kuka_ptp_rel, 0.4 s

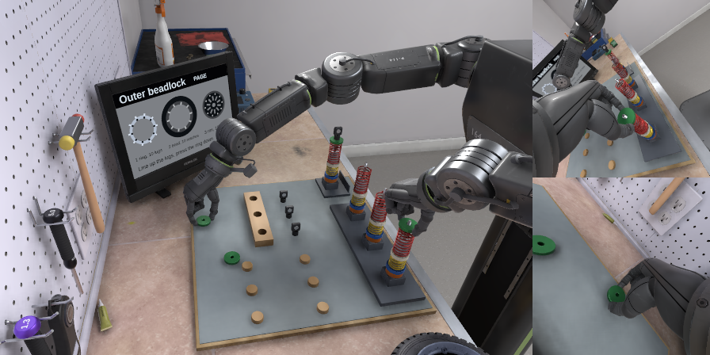R joints 84 14 -110 41 104 -32 5, 723 -97 25, 0 9 -100, 93 36 3, 16, tips 12 19 104, 13 57 105, 5 37 53, -8 35 47, -18 35 43. L joints 117 64 -117 129 117 -46 -25, 373 131 167, -8 -4 -100, -19 98 -3, 16, tips 13 -19 104, 13 -57 105, 5 -38 53, -9 -36 47, -18 -35 43. Torso joints 767. Base. Camera 717 581 601, -16 -81 -57, -98 18 3

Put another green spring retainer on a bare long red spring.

R: GRIP(0.6)
L: PTP_REL {A1 -0.15, A2 0.10, A3 -0.04, A4 0.13, A5 -0.22, A6 0.10, A7 0.05}
L: GRIP(0.6)
